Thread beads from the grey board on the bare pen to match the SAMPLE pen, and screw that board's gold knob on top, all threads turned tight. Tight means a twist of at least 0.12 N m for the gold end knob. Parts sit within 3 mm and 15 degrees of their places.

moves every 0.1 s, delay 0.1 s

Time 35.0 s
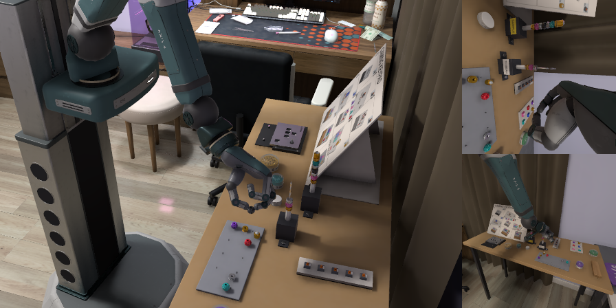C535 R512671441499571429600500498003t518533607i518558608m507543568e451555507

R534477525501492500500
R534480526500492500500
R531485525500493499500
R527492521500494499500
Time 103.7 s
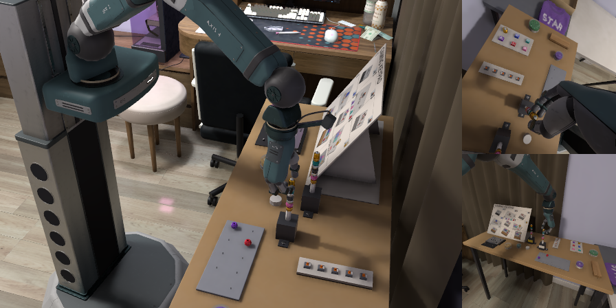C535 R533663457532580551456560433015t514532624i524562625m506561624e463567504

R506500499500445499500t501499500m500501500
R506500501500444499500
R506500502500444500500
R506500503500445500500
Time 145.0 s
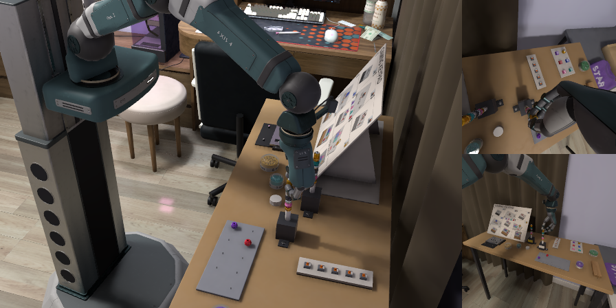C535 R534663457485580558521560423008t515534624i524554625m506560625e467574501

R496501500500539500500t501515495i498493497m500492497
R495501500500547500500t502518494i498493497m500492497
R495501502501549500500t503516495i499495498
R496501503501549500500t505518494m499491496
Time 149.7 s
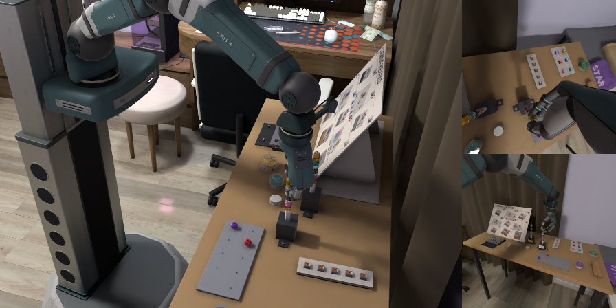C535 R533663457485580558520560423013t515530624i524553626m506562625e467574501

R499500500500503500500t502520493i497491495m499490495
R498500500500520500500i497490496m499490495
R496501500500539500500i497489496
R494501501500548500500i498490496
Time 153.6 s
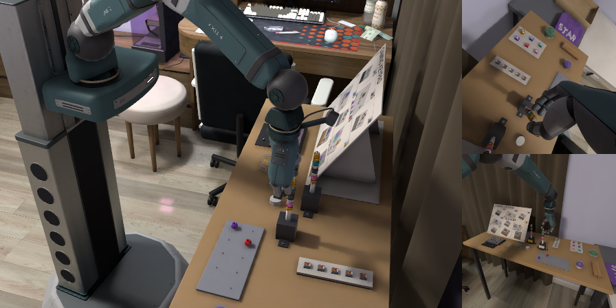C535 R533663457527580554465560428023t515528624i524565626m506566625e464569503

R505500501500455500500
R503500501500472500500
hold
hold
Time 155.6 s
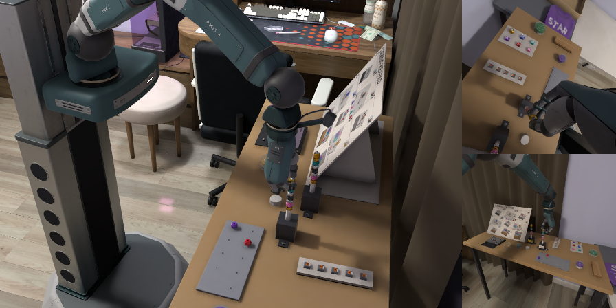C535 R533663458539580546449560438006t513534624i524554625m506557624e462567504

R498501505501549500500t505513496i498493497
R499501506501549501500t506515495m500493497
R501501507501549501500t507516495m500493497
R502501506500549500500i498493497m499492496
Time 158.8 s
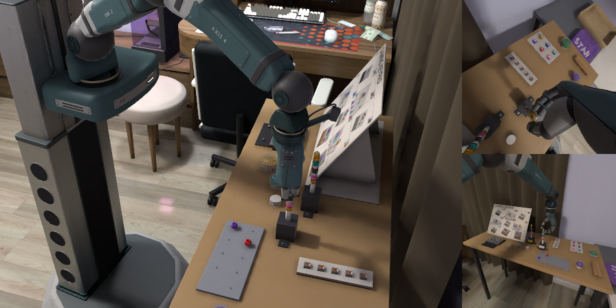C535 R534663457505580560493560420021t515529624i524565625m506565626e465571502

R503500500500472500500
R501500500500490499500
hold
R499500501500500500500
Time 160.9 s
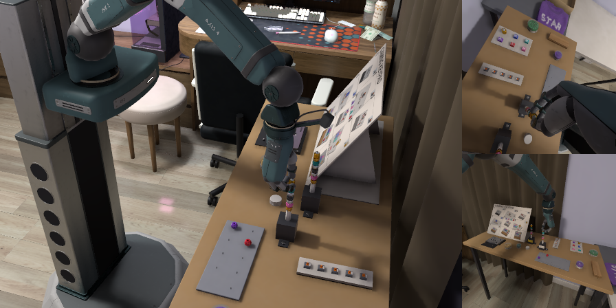C535 R533662458543580542444560443000t512538623i525557625m505549622e462565505

R499502505501549501500t506518493i497490496m500496498
R500502506501549500500
R501502505500549500500
R502502505501545501500
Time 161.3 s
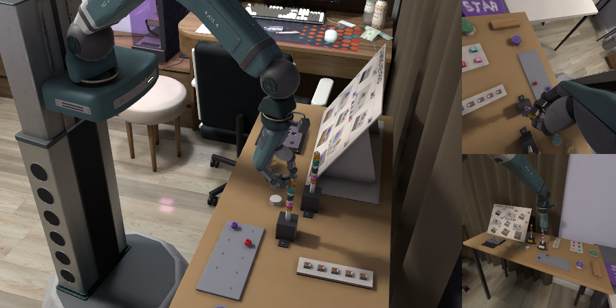C535 R533662459561580502421561497000t510539622i524555624m506549622e461562509

R502502502501528501500
R502502500500510500500
R501503499500502500500t507511497i498494498m500497499
Rt506505499i499497499m500500501
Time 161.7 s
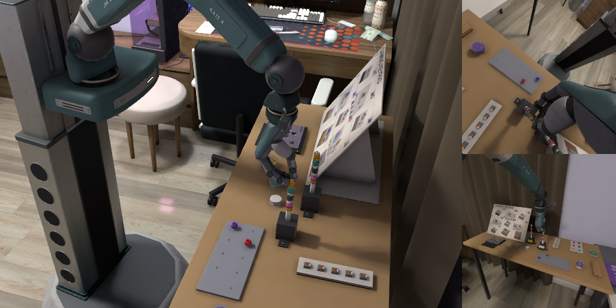C535 R533662459556580476427560531000t510540622i524555624m506550622e462561511

Rt506503500i499499500m500501501
Rt505500500i499501500m500504501
Rt505495501i500506501m500510502
Rt505491502i501509501m501513502
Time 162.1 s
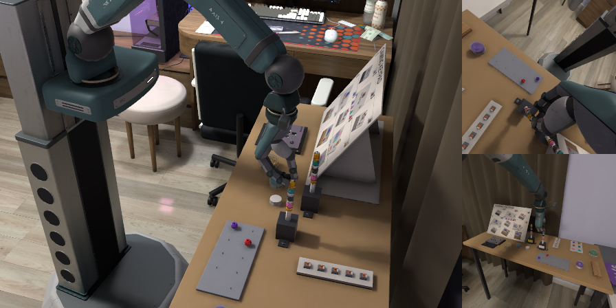C535 R533662459555580476427560532000t510538623i524555624m506551624e462561511

Rt504491502i500509501
Rt503492501m500506500
Rt501497500
hold
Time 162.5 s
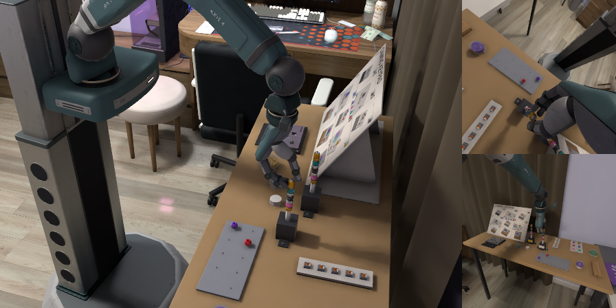C535 R533663459555580476427560532020t515529625i524564626m507564625e462562510

Rt500501500
hold
R500499499500496500500
R500499497500479500500
R499500495500461500500
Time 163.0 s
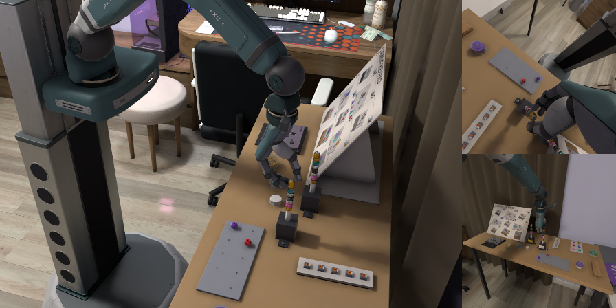C535 R533663459556580478426560530022t516528624i523565626m506565625e462562510

R499501494500453500500
R500500494500452500500
R502500495500451500500
R503500495500451499500
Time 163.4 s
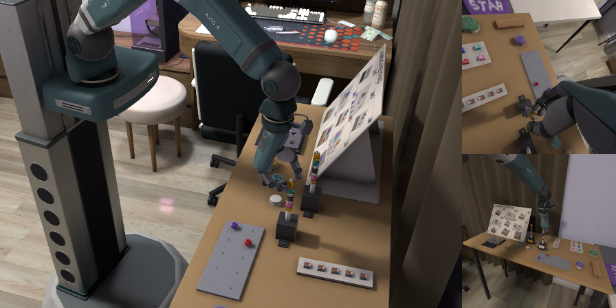C535 R533663458558580516423560479022t515529624i523565626m506565625e461563507

R503500495500451499500
R504500496500451500500
R505500497500451500500
R506500498500451499500
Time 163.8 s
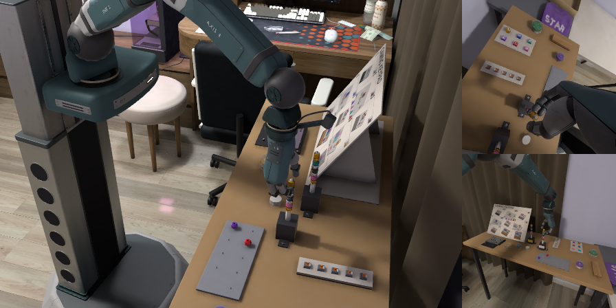C535 R533663457531580551458560432022t515529624i523565626m506565625e463568503

R506500499500451499500
R505500500500454500500
R503500501500472500500
R501500501500490500500
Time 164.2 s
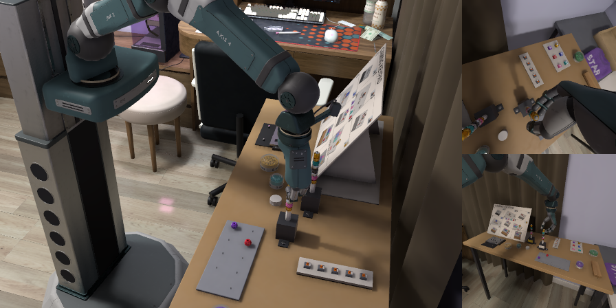C535 R534663457489580559514560421022t515529624i523565626m506565625e467574501

hold
hold
hold
R500500498t500505500i500494500m500496500
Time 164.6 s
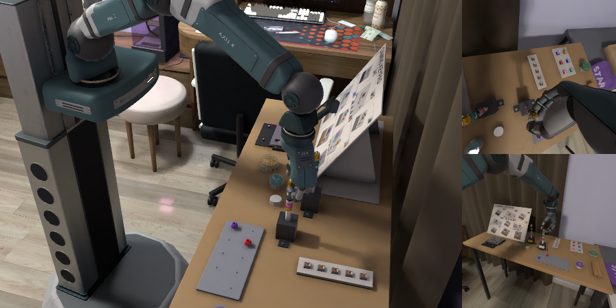C535 R534663457484580558521560423022t515529624i523565626m506565625e467575501

R499500497500501499500
Rt500505500i500494500m500496500
Rt500505500i500494500m500495500
R500500500500500500500t499500500i500494500
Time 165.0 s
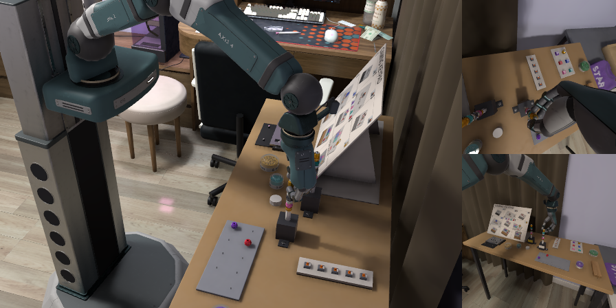C535 R534663456485580558521560423013t516532625i524560626m506561625e467575500

Ri500498499m500495500
Ri500500499m500495500
R499500500500504500500m500495499
R498500500500521500500m500494499
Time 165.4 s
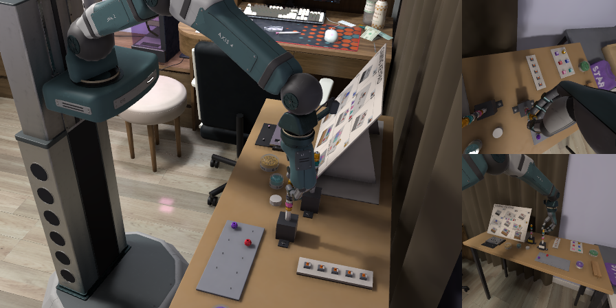C535 R534663456485580558521560423011t515531625i524556625m506557626e467575500

R496500501500539500500t500507499i500498500m500498499
R494500502500547500500t501515495i499494498m500495497
R494499503500548500500t502523492i498490496m499493495
R495500503500549500500t503520493m499493496
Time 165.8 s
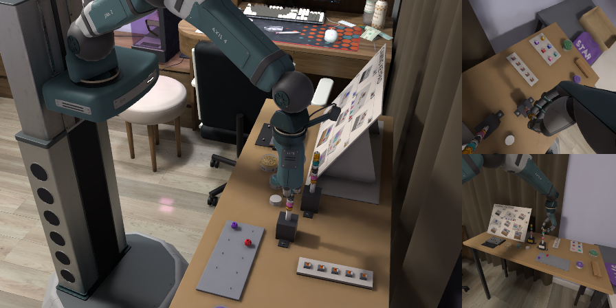C535 R534663457509580559489560421008t515532625i524557626m506553625e464570502

R496501504500549500500t503514496i498491497m500496499
R496501505501549500500t505515495i497489496
R497501505501549500500t506517494i497488495
R499501506501549500500t507520492i497488495m500497499
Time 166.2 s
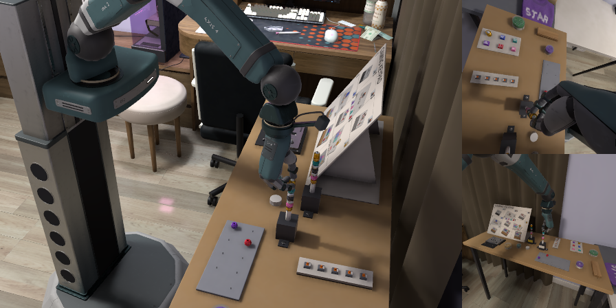C535 R533663457547580538439560449001t512537624i524556625m506549622e461564506

R500502506501549501500
R501502505501549501500t508520492i497487495m500496498
R502502505500546501500t509519493
R502502503500529500500
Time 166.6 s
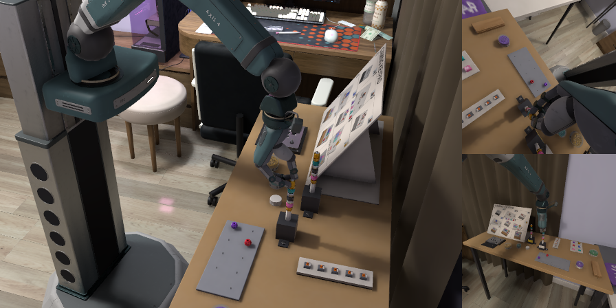C535 R533662458560580496420560504000t511538623i524555625m506549623e461562509

Rt510519493m499494497
hold
hold
Rt512518493
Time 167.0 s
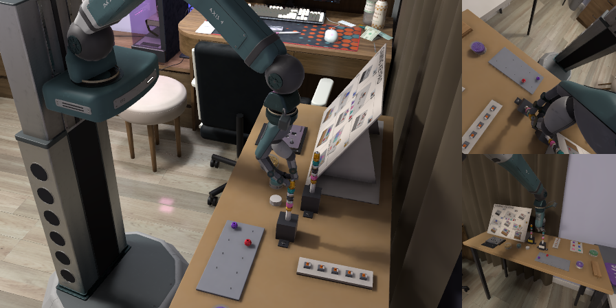C535 R533662459556579476427561531000t511539623i525554625m506549623e462561511

Ri496488494
Rt509514495i497490496m500496498
Rt503505499i499497499m500499500
Rt500499500i500501500m500501500
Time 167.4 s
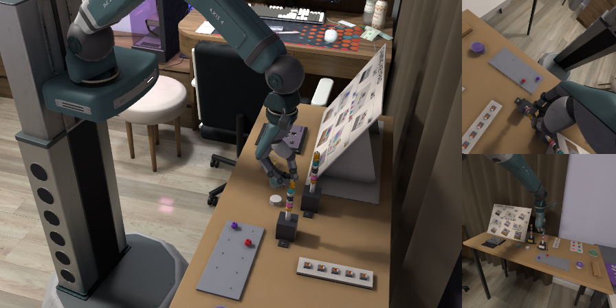C535 R533662459556580476427561531000t511539623i525554625m506549623e462561511

Rt500497500i500503500m500503500
Rt500496500i500505500m500506500
Rt503489500i501512500m500515501
Rt505488501i499513500m500515502
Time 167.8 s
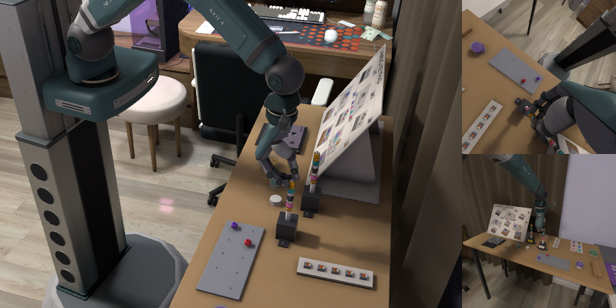C535 R533663459556580476427560531004t510535623i526557625m506551623e462562510

Rt505491501i498508500m500511502
Rt503499501i498502501
hold
R500498500i500498500
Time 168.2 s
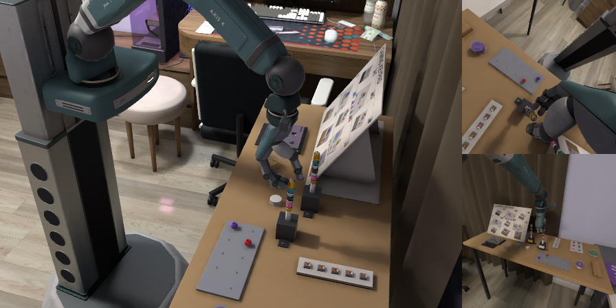C535 R533663459556580476427560531027t515525624i524568625m506565625e462562510

R500490500
R499480500
R496473502
R493469505
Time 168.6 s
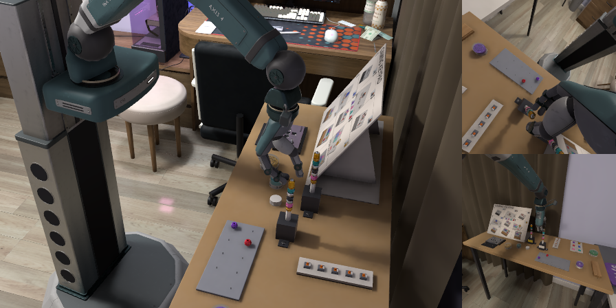C535 R533658459556580476427560531024t515527624i524566625m506566625e461560511

R486466510
R480465515
R480470515
R485478512
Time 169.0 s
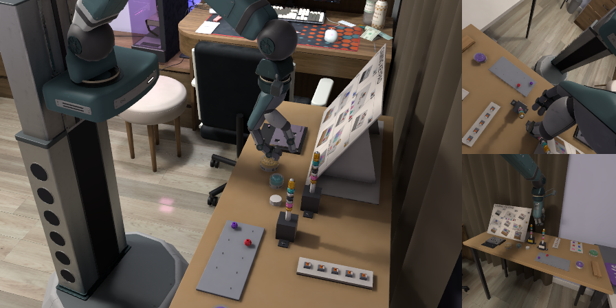C535 R527644463556579476427561531024t515527624i524566625m506566625e453551517

R492489506
R498497501
R500500499
hold
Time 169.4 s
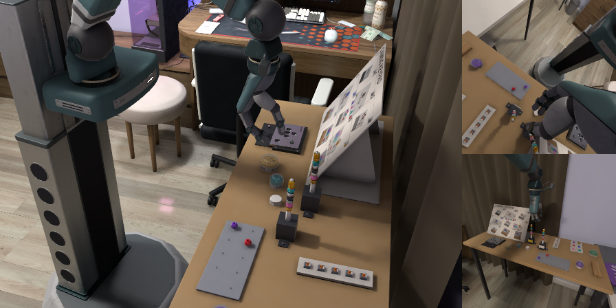C535 R523638466556580476427561531024t515527624i524566625m506566625e448547520

hold
hold
hold
hold
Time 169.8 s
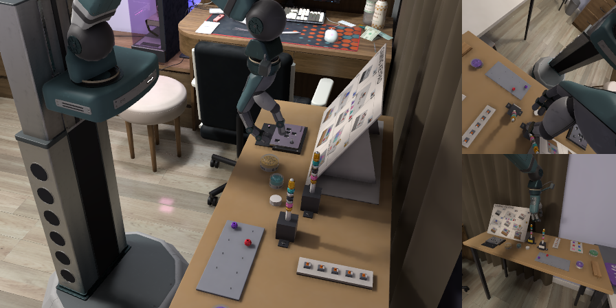C535 R523638466556580476427560531024t515527624i524566625m506566625e448547520

hold
hold
hold
hold
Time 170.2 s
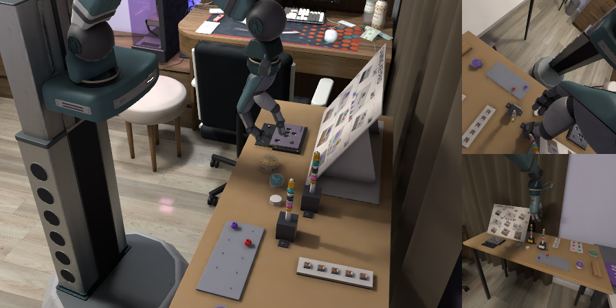C535 R523638466556580476427560531024t515527624i524566625m506566625e448547520

done
